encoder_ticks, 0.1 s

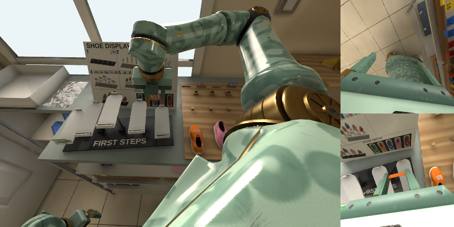R joints 117 65 -99 135 -136 117 79, 415 -291 990, 22 -19 -96, -76 -65 -4, 43. L joints 7 -3 -11 106 42 -129 56, 377 166 660, 0 0 -100, 0 -100 0, 110. Torso joints 268. Base. Head -50 49. Camera 146 -59 1299, 42 -50 -76, -76 -65 0
3380,2782,925,3579,501,3382,2945,43,2125,2011,1921,3252,2529,581,2689,110,268,0,0,2048,1483,2607

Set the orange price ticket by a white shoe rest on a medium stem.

3371,2657,960,3516,521,3394,2997,33,2125,2012,1922,3252,2530,581,2689,110,268,0,0,2048,1484,2607
